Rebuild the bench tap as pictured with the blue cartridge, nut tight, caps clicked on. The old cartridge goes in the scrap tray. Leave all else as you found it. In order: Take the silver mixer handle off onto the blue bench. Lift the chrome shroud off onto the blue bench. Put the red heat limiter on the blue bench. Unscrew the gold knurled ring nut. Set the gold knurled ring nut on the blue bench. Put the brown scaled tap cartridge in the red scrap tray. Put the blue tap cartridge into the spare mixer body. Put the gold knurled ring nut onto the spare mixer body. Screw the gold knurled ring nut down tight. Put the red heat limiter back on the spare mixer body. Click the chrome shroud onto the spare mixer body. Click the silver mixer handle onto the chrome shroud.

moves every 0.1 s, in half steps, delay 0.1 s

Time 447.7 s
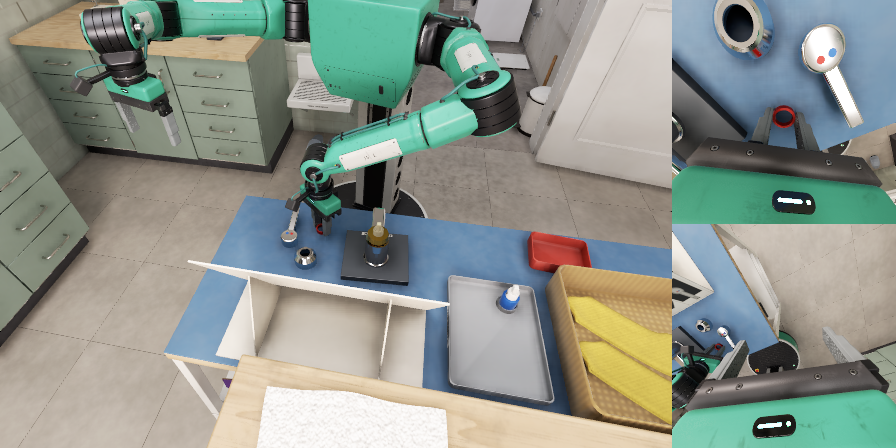C547 R400618426500600500410500544110e384587515 L488689423500600500437500578032e571593415

hold
L501500501500500500516
hold
L501500501
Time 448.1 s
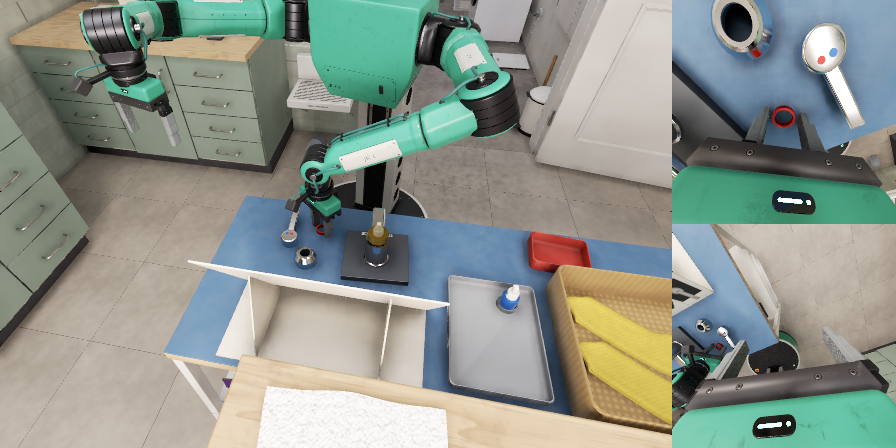C547 R400618426500600500410500544110e384587515 L488689423500600500437500578048e571593415

hold
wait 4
L503498500
hold
hold
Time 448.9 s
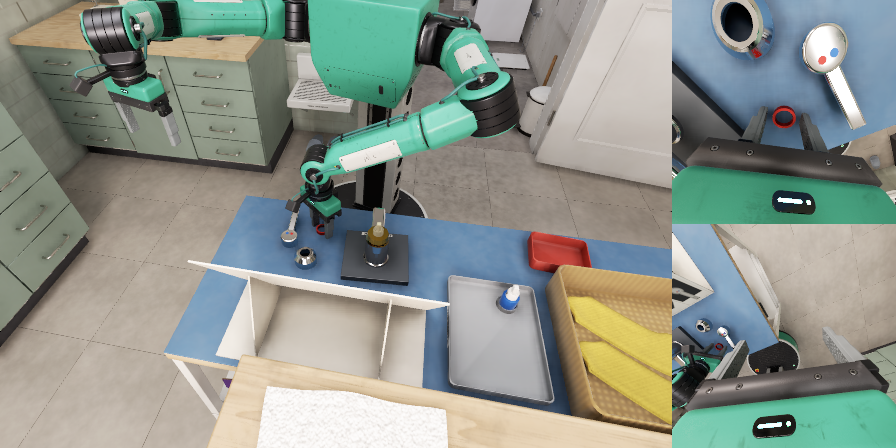C547 R400618426500600500410500544110e384587515 L488689423500600500437500578048e571593415

hold
L501480501500500500516
L503458500500502500500
L511434494500512500500
L523420486500522500500e536460505
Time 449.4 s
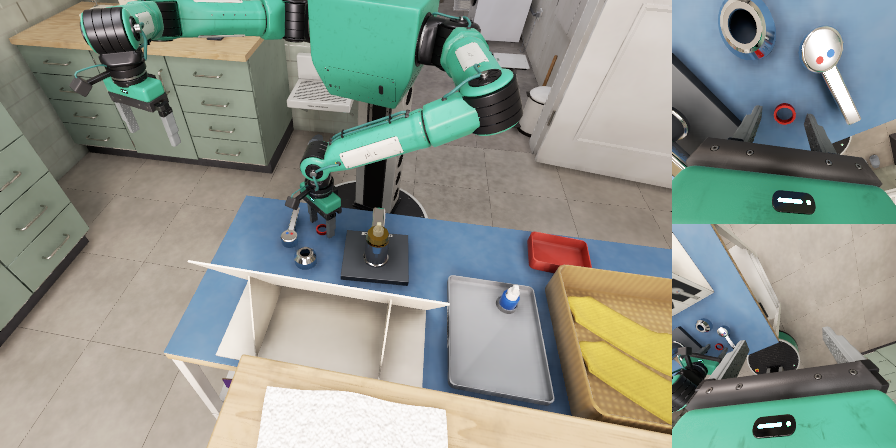C547 R400618426500600500410500544110e384587515 L488685423500600500437500578064e573591415

L531416477500530500500e544458507
L537420474500536500500e549464508
L541424472501538499500
L542426468501536499500
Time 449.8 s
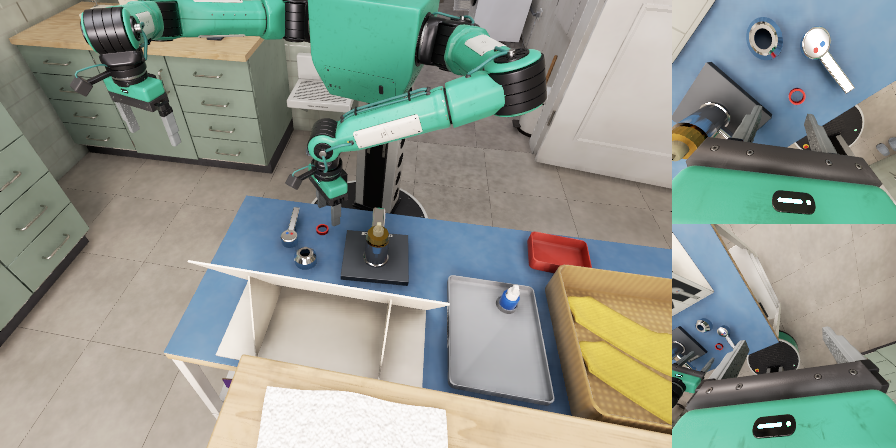C547 R400618426500600500410500544110e384587515 L494669418500600500455500589064e582583416

L547430465500536500500
L552436463500536500500
L558446458501536499500
L562458454501536499500e553494512
